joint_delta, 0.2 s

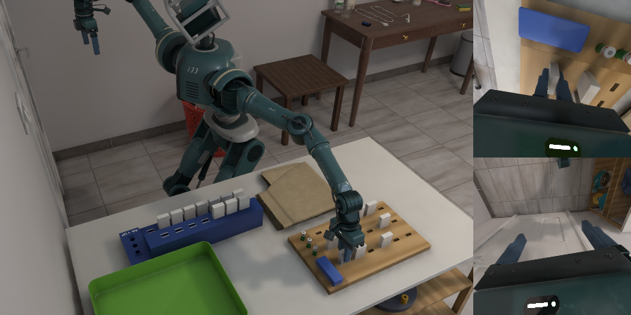R joints -16 135 41 95 -44 100 -148, 381 -293 417, 0 0 -100, 0 100 0, 110. L joints 89 105 -120 34 -65 67 -83, 45 845 50, 1 13 -99, -13 -98 -13, 15. Torso joints 345. Base. Camera 842 1407 1141, -45 -65 -61, -83 56 0

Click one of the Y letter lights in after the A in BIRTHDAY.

R500499500500500500500500 L462513559521479512511486 B500500500
